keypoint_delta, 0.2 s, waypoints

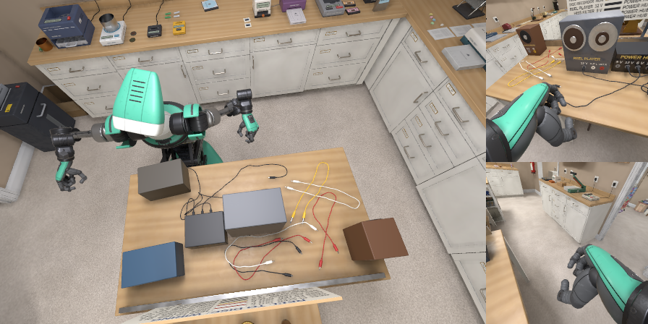R -807 919 326, 34 88 -35, -72 0 -69, 14, tips 17 26 106, 17 68 108, 6 44 74, -10 40 66, -21 39 60. L -48 965 582, -36 88 -31, -65 0 76, 14, tips 17 -26 106, 17 -68 108, 6 -43 74, -10 -40 66, -22 -39 59. Base. Camera 1110, -5 90 43, 100 5 0

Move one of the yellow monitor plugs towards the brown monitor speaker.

R501500500500499500500499500t501500500i500500500m500500500r500500501l499500500 L501501500500499501500499501t500500500i500500500m500500500r500500500l501500499 B499532500
